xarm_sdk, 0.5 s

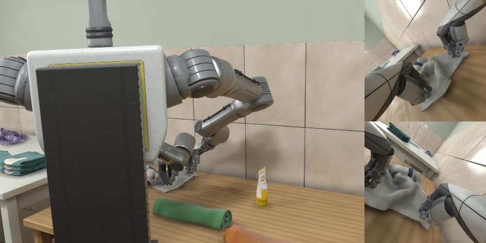R 745 -252 36, 12 13 -99, 67 72 17, 0, tips 18 48 133, 26 58 136, 6 52 133, -11 56 131. L 617 -156 35, 15 9 -99, -84 -51 -17, 0, tips 18 -48 132, 26 -58 136, 6 -52 133, -11 -56 131. Base. Camera -967 -155 592, 98 -4 -19, -5 -100 -5
right.set_servo_cartesian([745.4, -251.7, 36.2, 170.1, 0.1, 137.2])
right.set_gripper_position(0)
right.move_thumb(18.2, 47.7, 133.1)
right.move_index(25.7, 58.0, 136.1)
right.move_middle(5.6, 51.5, 133.0)
right.move_ring(-11.4, 56.4, 131.4)
left.set_servo_cartesian([616.8, -155.9, 35.5, -170.1, 0.1, -59.0])
left.set_gripper_position(0)
left.move_thumb(18.2, -47.7, 132.3)
left.move_index(26.5, -57.6, 136.4)
left.move_middle(5.6, -51.8, 133.4)
left.move_ring(-11.0, -56.4, 131.5)
base.move(0.0, 0.0, 0.0)

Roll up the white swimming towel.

right.set_servo_cartesian([754.4, -240.5, 35.0, 174.2, 0.0, 138.0])
right.set_gripper_position(279)
right.move_thumb(14.8, 25.0, 133.6)
right.move_index(25.6, 76.2, 135.7)
right.move_middle(5.7, 74.6, 135.4)
right.move_ring(-11.3, 75.4, 131.2)
left.set_servo_cartesian([624.3, -148.0, 34.8, -174.2, 0.0, -56.9])
left.set_gripper_position(278)
left.move_thumb(14.7, -24.9, 133.4)
left.move_index(26.3, -75.2, 136.3)
left.move_middle(5.6, -75.0, 135.4)
left.move_ring(-11.0, -74.8, 130.9)
base.move(0.1, 0.1, 0.0)
